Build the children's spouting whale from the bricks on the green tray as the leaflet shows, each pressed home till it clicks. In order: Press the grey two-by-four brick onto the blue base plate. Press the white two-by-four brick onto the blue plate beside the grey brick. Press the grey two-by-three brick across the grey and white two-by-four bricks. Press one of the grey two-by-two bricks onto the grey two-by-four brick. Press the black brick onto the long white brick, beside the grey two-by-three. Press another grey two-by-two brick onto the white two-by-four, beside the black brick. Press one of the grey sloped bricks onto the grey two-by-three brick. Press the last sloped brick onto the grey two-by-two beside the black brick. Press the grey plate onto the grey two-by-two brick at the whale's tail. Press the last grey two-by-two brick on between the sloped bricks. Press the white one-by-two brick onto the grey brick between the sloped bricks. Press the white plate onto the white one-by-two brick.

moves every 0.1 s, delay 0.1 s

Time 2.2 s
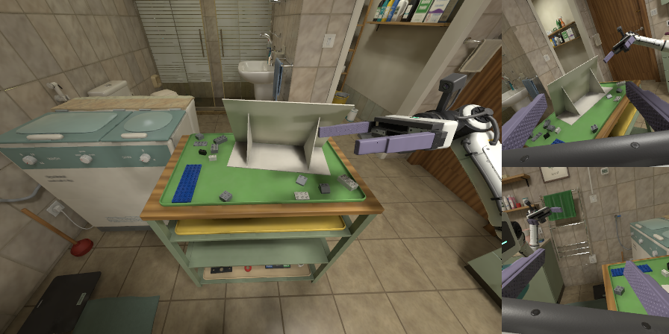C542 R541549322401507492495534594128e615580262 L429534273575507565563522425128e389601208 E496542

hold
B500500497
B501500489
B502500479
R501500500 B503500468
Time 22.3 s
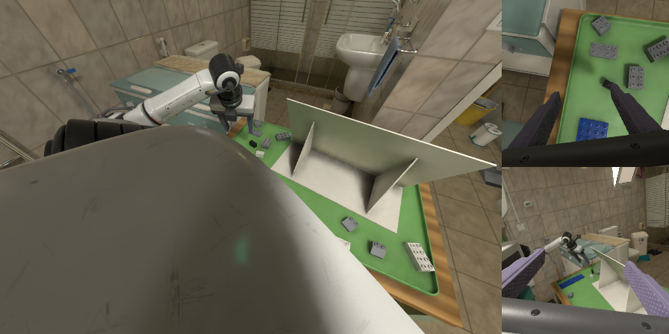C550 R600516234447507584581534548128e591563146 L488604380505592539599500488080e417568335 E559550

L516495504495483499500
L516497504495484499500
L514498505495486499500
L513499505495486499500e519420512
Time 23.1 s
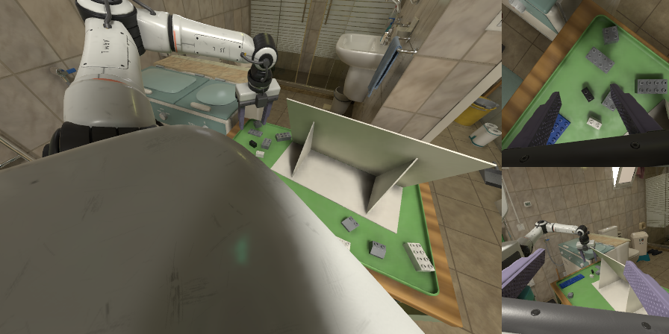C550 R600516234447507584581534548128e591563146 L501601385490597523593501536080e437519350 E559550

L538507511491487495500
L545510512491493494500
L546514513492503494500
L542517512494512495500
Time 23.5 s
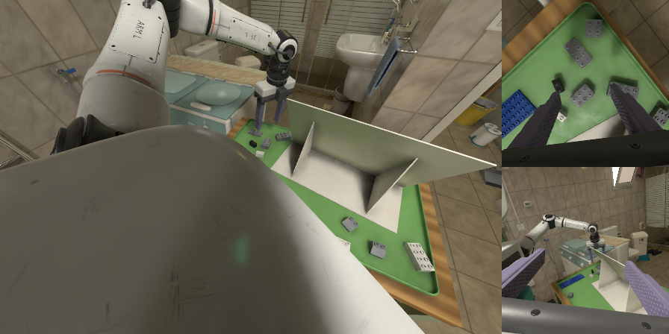C550 R600516234447507584581534548128e591563146 L518605389493599508585501553080e458513352 E559550

L533519509496517496500
L523519506497518497500e526511500
L512517504498516499500e519510500
L506515503500512499500e512506500
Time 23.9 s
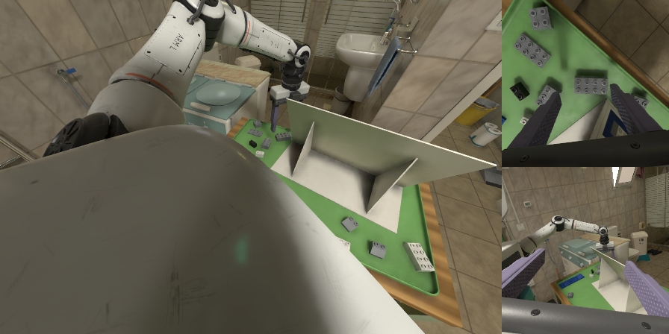C550 R600516234447507584581534548128e591563146 L533614393499600500595501531080e477520353 E559550

L502511501500508499500e506501499
L500507500500505500500e504500499
L500503500500503500500e502499499
hold
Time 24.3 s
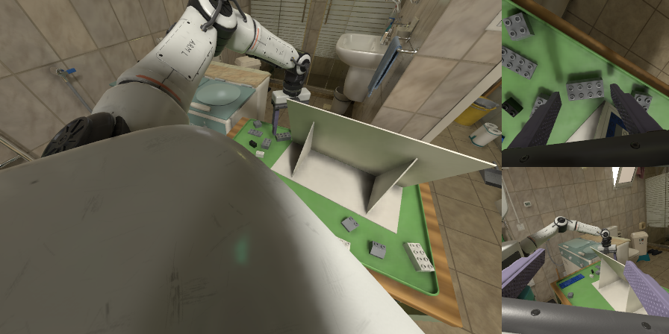C550 R600516234447507584581534548128e591563146 L535618393500600500598500521080e479520353 E559550

hold
hold
L499510500e508499498
L499519500e519497495
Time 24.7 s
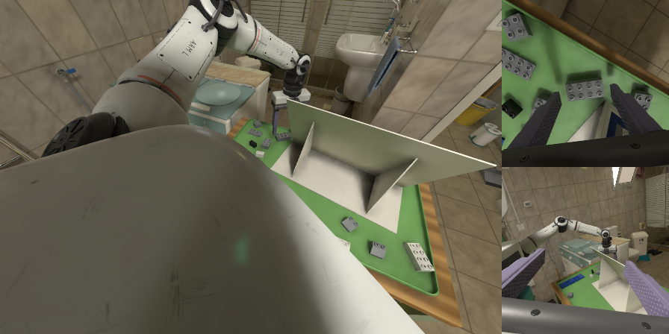C550 R600516234447507584581534548128e591563146 L535618393500600500598500520080e479520353 E559550

L500518500e521495493
L500511501e517496494
Le509497496
hold
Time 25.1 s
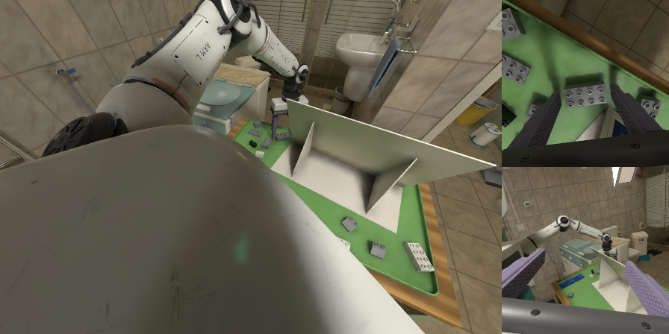C550 R600516234447507584581534548128e591563146 L534625393500600500598500520080e487518350 E559550

hold
L500500500500500500460
L500500500500500500460
L500501500500500500460
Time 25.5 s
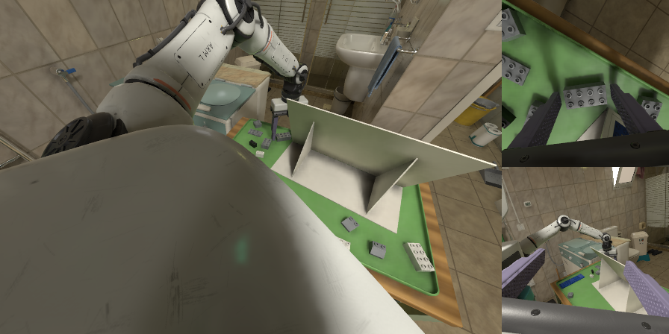C550 R600516234447507584581534548128e591563146 L535625393500600500598500520079e487518350 E559550

L499501500500500500460
L499501500500500500490
L500501500500500500490
L499499500500500500490
L496491498500498500500
L491481494499495500500
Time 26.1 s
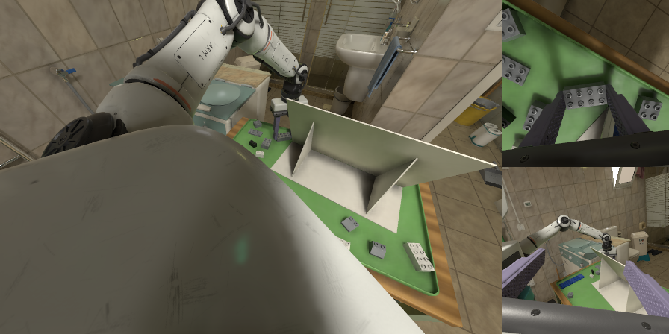C550 R600516234447507584581534548128e591563146 L534624393500600500598500520063e486516349 E559550

L480473486498492500500
L467471478498489500500
L460473473498488499500
L457476471498487500500
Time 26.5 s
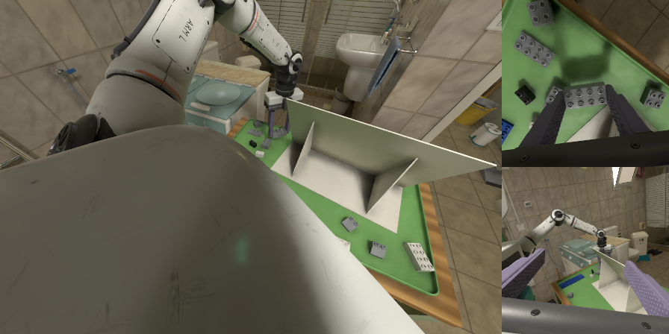C550 R600516234447507584581534548128e591563146 L526614388501600499595499531062e477506348 E559550

L456480470497487500500
L456482470497487500500
L455484469498487501500e456478479
L455485469499487501500e456482477
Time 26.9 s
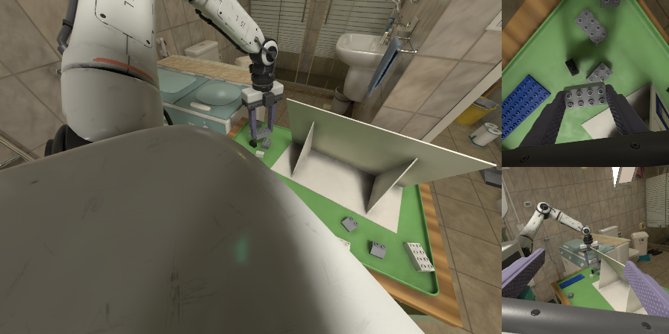C550 R600516234447507584581534548128e591563146 L507605375504600496587499549062e457492341 E559550

L455487469499487501500e455485474
L454487469499488501500e452490471
L454489468499488501500e450496468
L454490468499489501500e451500464
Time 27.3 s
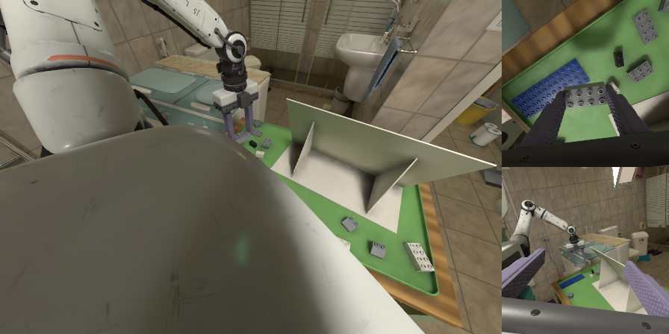C550 R600516234447507584581534548128e591563146 L487599362505600496576499565062e436486330 E559550

L454492468499489501500e453503460
L455494467500489502500e455506456
L455498465500490502500e458510453
L459504465500491502500e462515454
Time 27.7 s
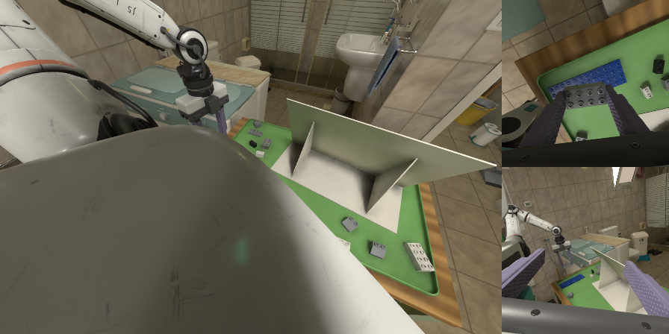C550 R600516234447507584581534548128e591563146 L468596348505600497564499576062e414487312 E559550

L476519472500492503500e472523480
L496532482500492503500e489522512
L517537498501492503500e508518545
L532535509501493502500e519521562
